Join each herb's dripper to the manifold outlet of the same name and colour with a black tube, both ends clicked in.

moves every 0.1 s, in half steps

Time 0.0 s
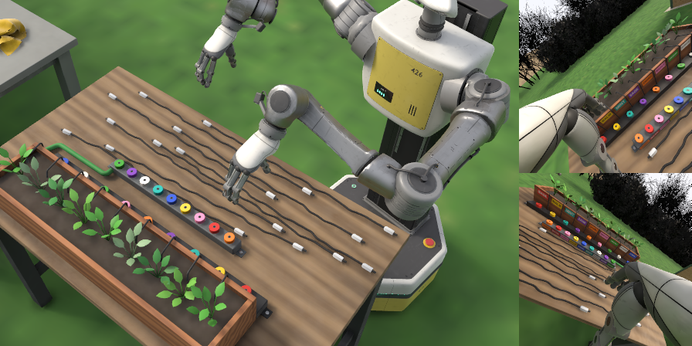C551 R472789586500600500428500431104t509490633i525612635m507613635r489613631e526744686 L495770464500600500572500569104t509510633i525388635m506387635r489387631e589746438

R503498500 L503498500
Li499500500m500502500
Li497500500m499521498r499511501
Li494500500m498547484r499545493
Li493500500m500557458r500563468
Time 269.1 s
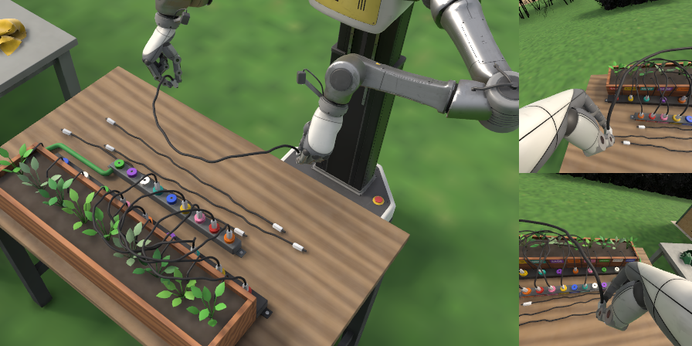C551 R445752535539590483413531463002t516537634i518562635m507549568r489547560e426715639 L527752471473590533513469594001t517461634i518436635m507451568r488453560e633705468

R510484493491506491500 L490484510505494511500t502482494
R504492499 Lt502482494
L500498503501500502500t502482493
L501498502t502482493
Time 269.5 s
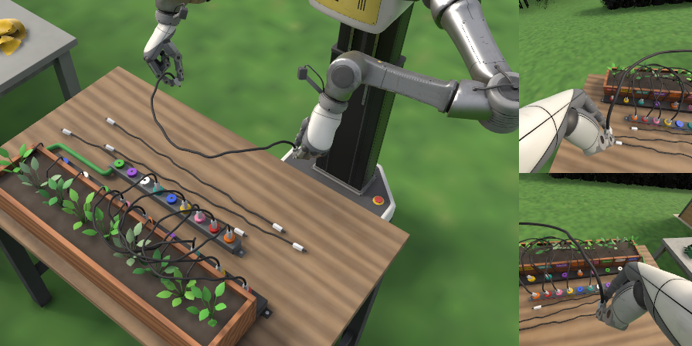C551 R446750533542588479413533464002t516537634i518562635m507549568r489547560e426715640 L525750473468588535512467594001t517461634i517436636m507451568r488453560e634706468

Lt502482493
Lt502482493
Lt502483493 B500496500
Lt502483494 B501487500
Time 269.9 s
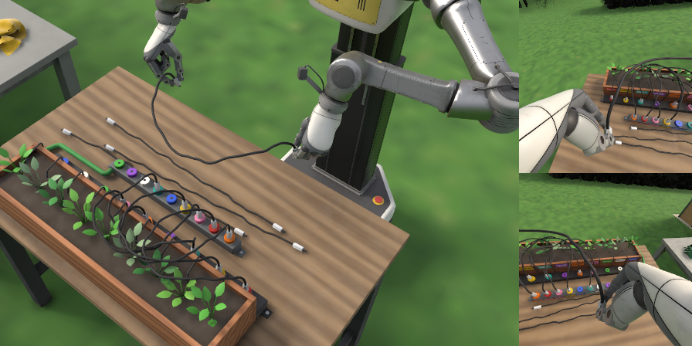C551 R446750533542588479413533464002t516537634i518562635m507549568r489547560e426715640 L525750473468588535512467594001t517461634i517436636m507451568r488453560e633705468

Lt502483494 B503475500
Lt502483494 B504463500
Lt502482494 B505453500
Lt502482494 B506444500
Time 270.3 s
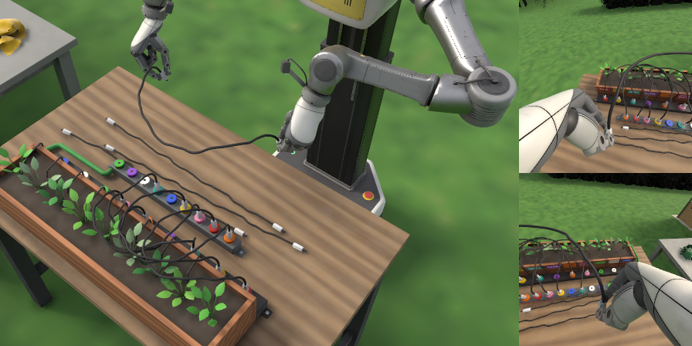C551 R434750541542588479413533464002t516537634i518562635m507549568r489547560e414715648 L513751480468588536512467593001t517461634i517436636m507451568r488453560e621706476

Lt502482494 B507438500
Lt502483494 B507434500
Lt502483493i504520492 B507433500
R503498500 Lt501483493 B507434500
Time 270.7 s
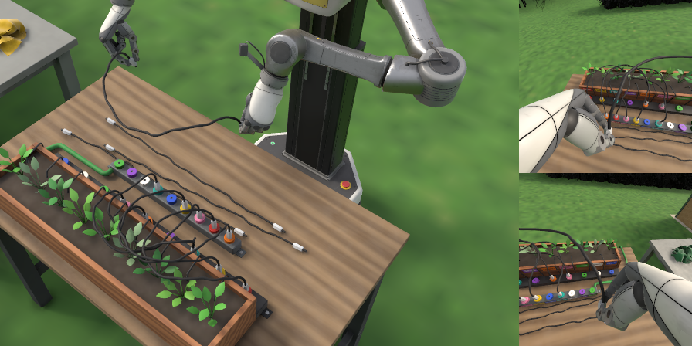C551 R411750555542588479413533464002t516537634i518562635m507549568r489547560e391715661 L490750494468588535512467594001t517461634i517436636m507451568r488453560e598705490

Lt501483494 B506437500
Lt501482494 B506443500
Lt502482494 B505450500
Lt502482494 B504460500
